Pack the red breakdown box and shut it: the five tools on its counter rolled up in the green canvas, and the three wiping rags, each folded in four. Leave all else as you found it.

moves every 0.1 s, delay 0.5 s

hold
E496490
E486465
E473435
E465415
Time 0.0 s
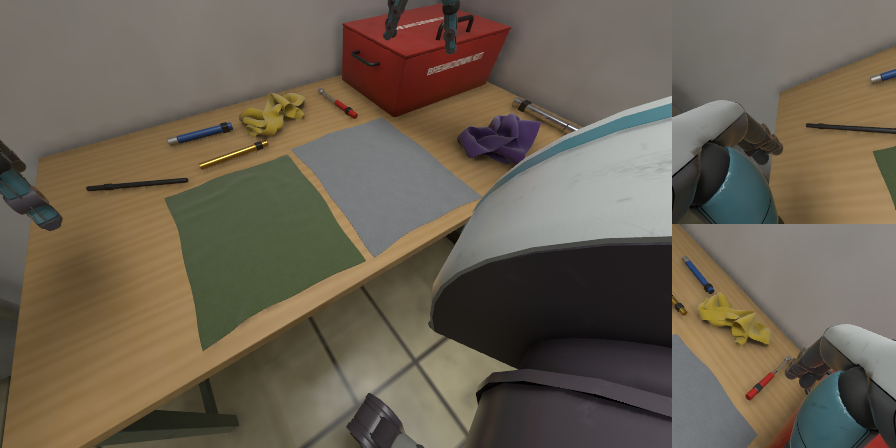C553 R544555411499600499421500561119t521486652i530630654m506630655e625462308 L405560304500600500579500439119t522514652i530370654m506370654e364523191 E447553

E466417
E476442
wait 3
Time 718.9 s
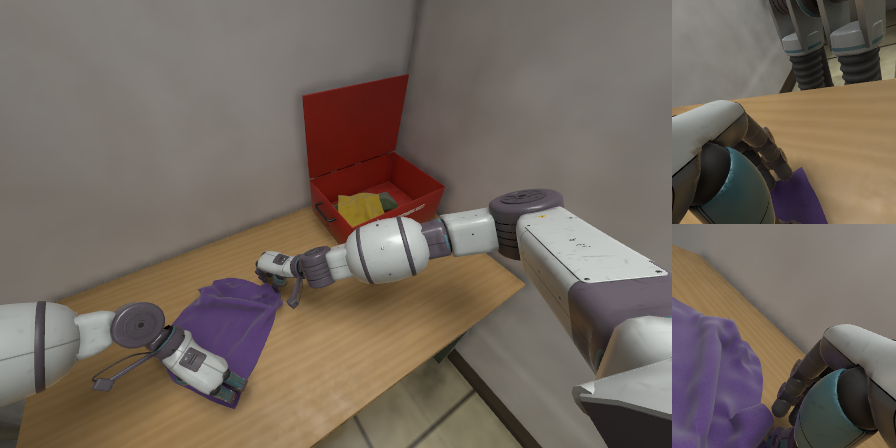C546 R448681361474595516419469550012t522542653i529574655m506575655e591593336 L431682289502600499405502531044t522475653i530410654m506410655e334566242 E488545

R500504500 L500503500
Lt499500500
Rt500499500 L500503500
hold
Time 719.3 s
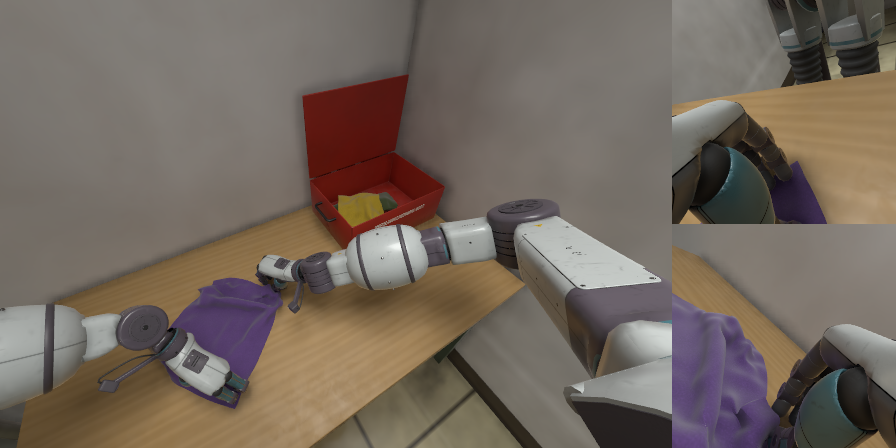C546 R448684361472594517420467549012t522542653i529574655m506575655e591598334 L431685289502600499405502531044t522475653i530410654m506410655e335568243 E488545

Rt500498500
Lt499499500
Rt500497501
hold
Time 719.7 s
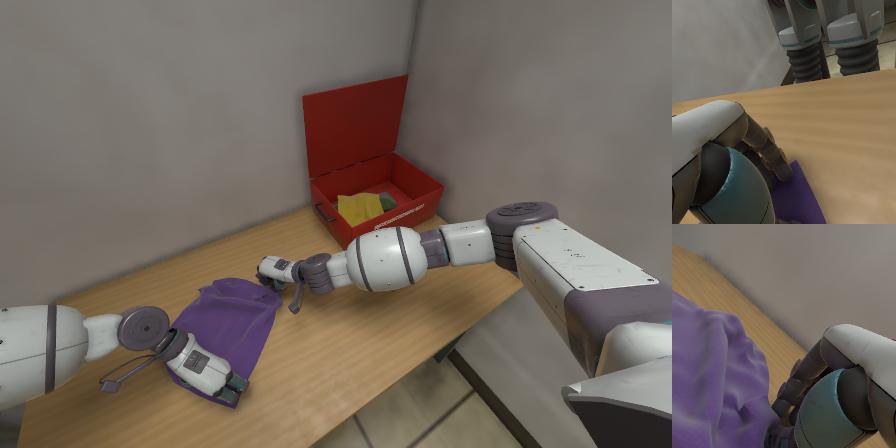C546 R447685361471594517420467549011t521543653i529574655m506575655e591599334 L431685289502600500405502531044t522475653i530410654m506410655e335568244 E488545

R500501500 Lt499497500i500503500m500504500
R501502500 Lt500495500i500504500m500505500
R503502501t501497501 Li500504500m500505500
R505502502t501496501 Lt500495500i500505500m500505500
R507502504 Lt500495500m500505500
R509502505t499495501 Lt500495500i500505500m500505500
R509502505t498494501 Lt500494500i500505500m500505500
R509502505 Lt500493500i500505500m500505500
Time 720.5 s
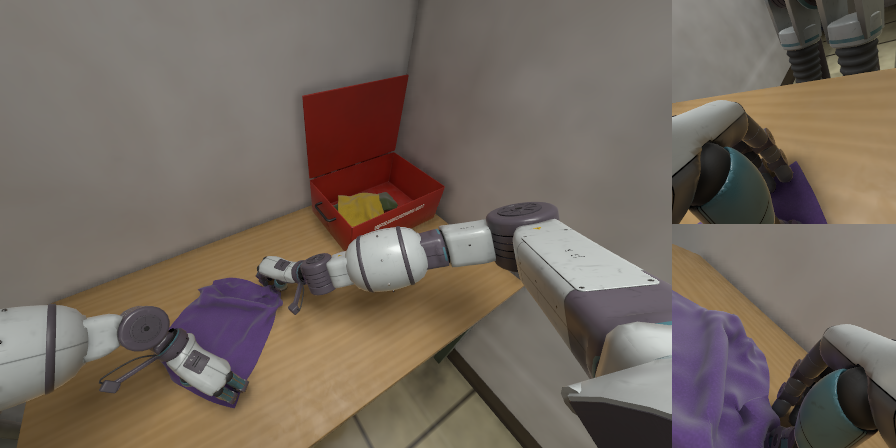C546 R448685361471594517420467549011t521543653i529574655m506575655e591599334 L431685289501600500405501531040t522474653i530413654m506414655e335568244 E488545

R508502505 Lt500493500i500505500m500505500
R509502505t497494502 Lt500492499i500505500m500505500
R509502504t497493502 Lt500491499i500505500m500505500
R508502503 Li500505500m500505500
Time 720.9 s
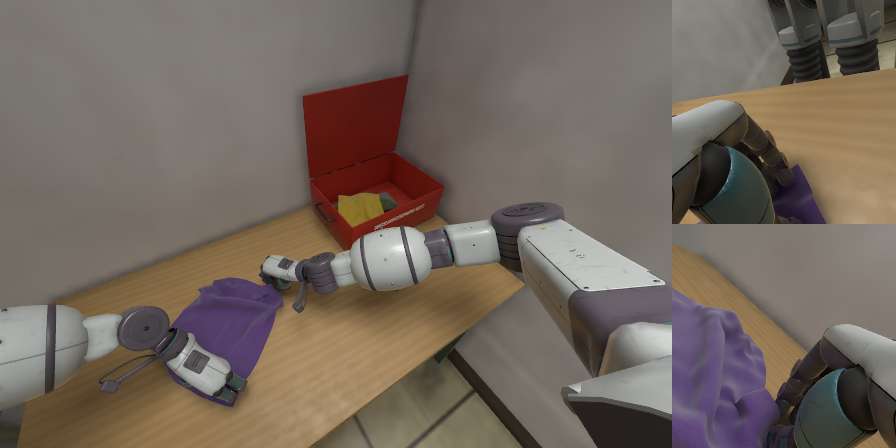C546 R450685362471594517420467549010t523544653i529574655m506575655e593599333 L431685289501600500405501531032t522471654i530418655m506420655e335568244 E488545

R508502503t497493501 Lt500494500i500505500m500505500
R508503503t497493501 Lt500494500i500505500m500506500
R508503503 Lt500494500i500506500m500506500
R507503502 Lt500493500i500506500m500506500
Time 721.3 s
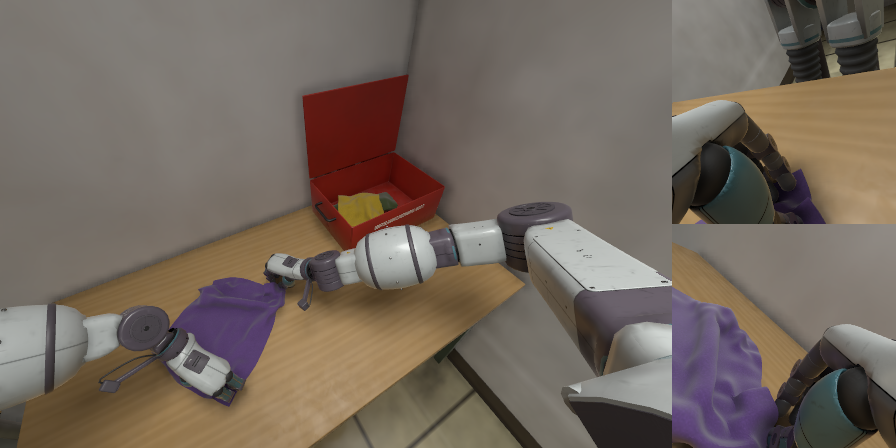C546 R453685363471594517420466549011t523543653i529574655m506575655e596598332 L431685289501600500405501531021t521467654i530424655m506426655e335568244 E488545

R507503502t497493501 Lt500492499i500506499m500507499
R507503502 Lt500496499i500508499m500502499
R506503502 Lt500488497i500506498m501504498
R504503502e503499499 Lt502477493i499512495m501506497
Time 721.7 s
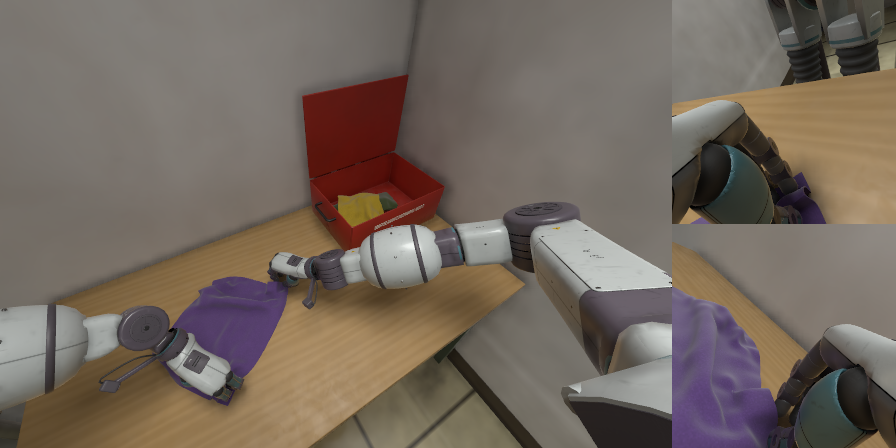C546 R456685364471594517420466549012t522542653i529574655m506575655e598597332 L431685289502600500405502531009t521461654i530430655m506432655e335568244 E488545

Rt498493501e501499500 Lt503467488i499518491m501510495
Lt504466487i499517491m501510495
Rt498493501 Li497517491
Li496517492
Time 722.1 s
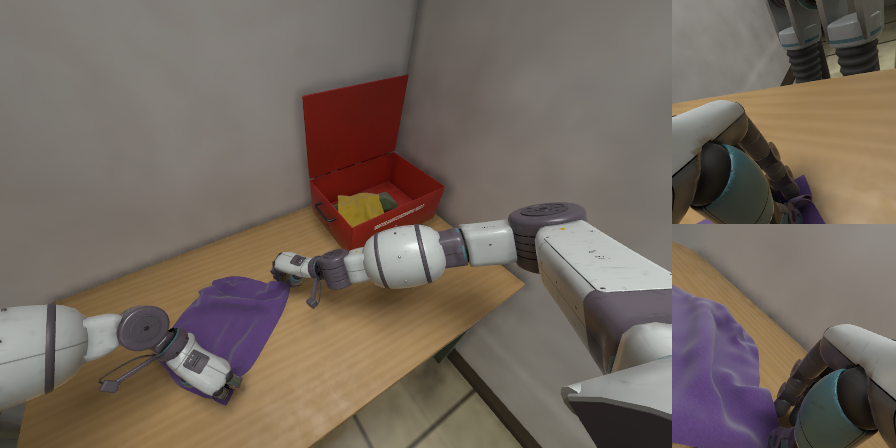C546 R458685365471594517420466549012t521542653i529574655m506575655e600597331 L431685289502600500405501531004t521460654i530435656m505436655e335568244 E488545

hold
R502503501 L500503500500500500500
Rt499494501 Li492514494
Li492513494
